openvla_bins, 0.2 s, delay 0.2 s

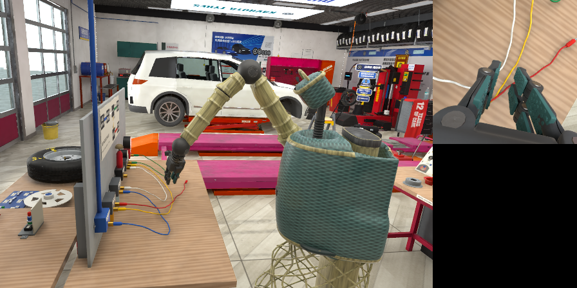R -239 182 1613, -30 73 61, 85 -8 52, 25. Base. Camera 725, 6 -96 -26

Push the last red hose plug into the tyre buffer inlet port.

139 126 161 127 157 134 57 128 128 128
